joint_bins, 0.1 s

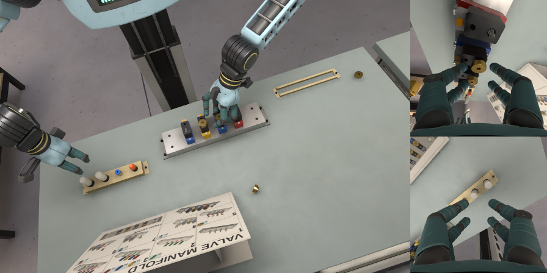R joints 45 69 -55 116 -107 90 -10, 412 -299 171, 0 0 -100, -61 -79 0, 33, tips 18 -24 131, 19 25 131, -19 25 131, -19 -24 131. L joints 79 61 -108 122 -106 45 79, 390 125 122, 12 -41 -91, 97 26 1, 36, tips 19 26 131, 19 -27 131, -19 -26 131, -19 26 131. Torso joints 846. Base. Camera 765 67 763, -45 1 -89, 29 95 -14

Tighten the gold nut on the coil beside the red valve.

128 128 128 128 128 128 128 75 128 128 128 128 128 128 128 128 128 128 128 128 119 123 133 135 95 147 190 84 128 128 128 128 128 128 128 128 128 128 128 128 128 128 128 128
